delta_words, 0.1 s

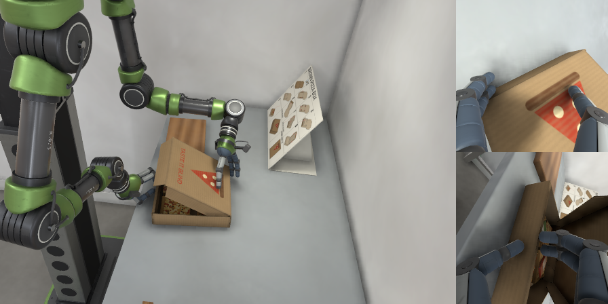R -158 961 937, 67 47 58, 35 -88 31, 22, tips 0 -20 130, 12 18 130, -12 19 131. L 84 935 971, 10 89 -44, -44 -35 -82, 120, tips 0 69 145, 12 -67 147, -12 -68 147. Base. Camera 1828, 6 64 76, 100 -9 0

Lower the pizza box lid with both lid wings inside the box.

R left 25 up 4 away 3 tipaway 0 open 2t500499500i500501500m500500500 L left 2 down 4 near 1 tipaway 1 cw 1 tipright 1 close 2t500499500i500500499m500501500 B500500500
